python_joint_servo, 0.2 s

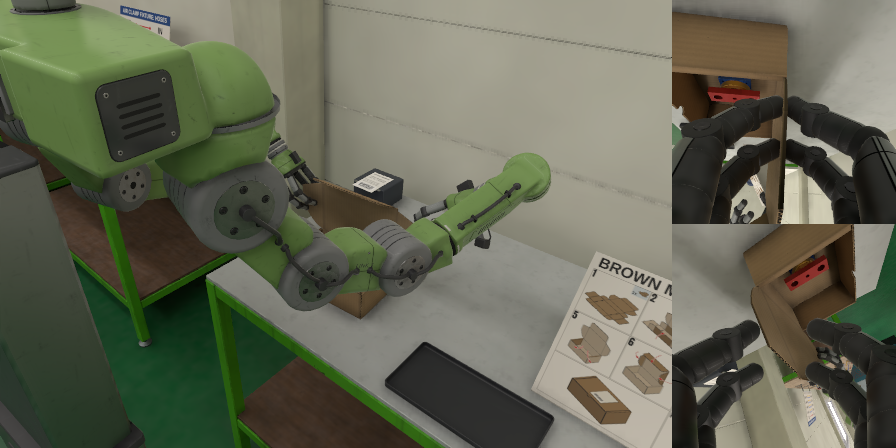R joints 20 33 25 49 114 -156 -85, 610 -212 1022, 1 70 -72, -86 36 35, 33, tips 19 -24 147, 18 25 147, -18 25 147, -18 -25 147. L joints 12 27 30 42 85 -126 -134, 631 145 950, 6 -64 -76, 100 10 -1, 0, tips 18 7 146, 18 -6 146, -18 -8 146, -18 5 145. Torso joints 757. Base. Camera -230 -596 1614, 67 51 -54, 61 -79 0
right.servo_j([0.346, 0.583, 0.444, 0.851, 1.983, -2.715, -1.479])
right.gripper.move(0.033)
right.move_thumb(0.019, -0.024, 0.147)
right.move_index(0.018, 0.025, 0.147)
right.move_middle(-0.018, 0.025, 0.147)
right.move_ring(-0.018, -0.025, 0.147)
left.servo_j([0.203, 0.465, 0.529, 0.737, 1.486, -2.197, -2.340])
left.gripper.move(0.000)
left.move_thumb(0.018, 0.007, 0.146)
left.move_index(0.018, -0.006, 0.146)
left.move_middle(-0.018, -0.008, 0.146)
left.move_ring(-0.018, 0.005, 0.145)
torso.move(0.757)
base.move(0.000, 0.000, 0.000)

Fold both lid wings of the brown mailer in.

right.servo_j([0.326, 0.608, 0.332, 0.985, 1.891, -2.664, -1.807])
right.move_ring(-0.018, -0.024, 0.147)
left.servo_j([0.202, 0.463, 0.531, 0.739, 1.487, -2.198, -2.338])
left.move_thumb(0.018, -0.013, 0.135)
left.move_index(0.018, 0.022, 0.128)
left.move_middle(-0.018, 0.019, 0.130)
left.move_ring(-0.018, -0.017, 0.133)
